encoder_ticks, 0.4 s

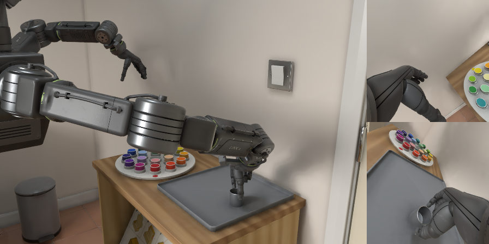R joints 77 63 -96 71 126 -53 -70, 546 -369 48, -1 0 -100, 49 87 0, 32, tips 12 9 105, 12 70 105, 5 36 63, -8 34 55, -18 33 50. L joints 129 54 -116 111 82 -67 59, 536 215 304, 0 0 -100, -100 0 0, 81, tips 13 10 103, 18 -89 104, 3 -90 105, -11 -90 102, -24 -88 86. Torso joints 740. Base. Camera -52 -960 481, 55 79 -27, 82 -58 -1
2923,2765,956,2858,3487,1448,1255,32,12,9,105,12,70,105,5,36,63,-8,34,55,-18,33,50,3516,2658,730,3315,2980,1284,2720,81,13,10,103,18,-89,104,3,-90,105,-11,-90,102,-24,-88,86,740,0,0,2048

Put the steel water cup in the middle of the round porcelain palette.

2919,2763,955,2854,3489,1452,1251,24,12,14,105,12,65,105,5,36,62,-8,34,55,-18,33,50,3516,2659,730,3315,2979,1284,2720,81,13,10,103,18,-89,104,3,-90,105,-11,-90,102,-24,-88,86,740,0,0,2048
